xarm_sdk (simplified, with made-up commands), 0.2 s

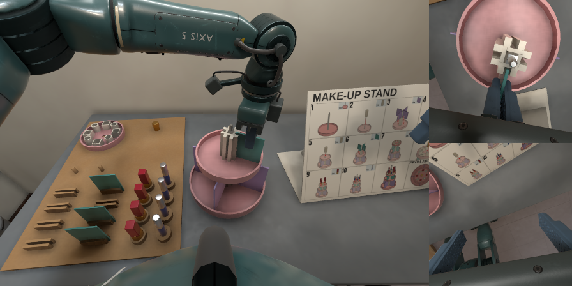R 302 -351 319, -1 -1 -100, -16 -99 1, 110. L 418 -80 197, 0 0 -100, 93 -36 0, 3. Base. Camera 111 0 498, 71 0 -70, 0 -100 0
right.set_servo_cartesian([301.9, -350.7, 319.4, 179.4, 0.4, -9.0])
right.set_gripper_position(850)
left.set_servo_cartesian([418.4, -80.3, 197.4, -179.9, 0.1, 68.6])
left.set_gripper_position(25)
base.move(0.0, 0.0, 0.0)

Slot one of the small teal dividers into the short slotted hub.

right.set_servo_cartesian([301.9, -350.9, 319.3, 179.4, 0.4, -9.0])
left.set_servo_cartesian([418.4, -80.3, 193.4, -180.0, 0.1, 68.6])
left.set_gripper_position(0)
base.move(0.1, 0.0, 0.0)
